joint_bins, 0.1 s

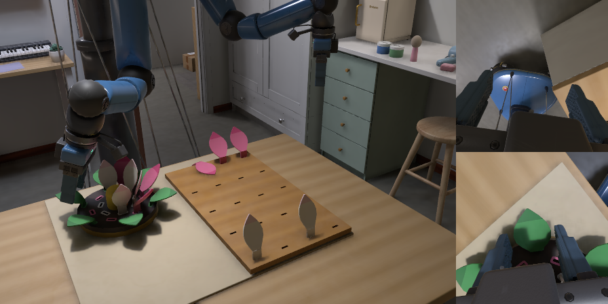R joints 85 -2 110 -20 -106 80, 41 -567 72, -32 -6 -95, -17 99 -1, 56. L joints -22 32 82 0 -113 21, 571 22 160, 0 0 -100, 0 -100 0, 94. Torso joints 717. Base. Camera 552 -1325 581, -18 87 -45, 98 19 -3

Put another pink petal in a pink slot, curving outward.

121 125 141 126 125 132 143 128 128 128 128 128 128 255 128 128 128 128
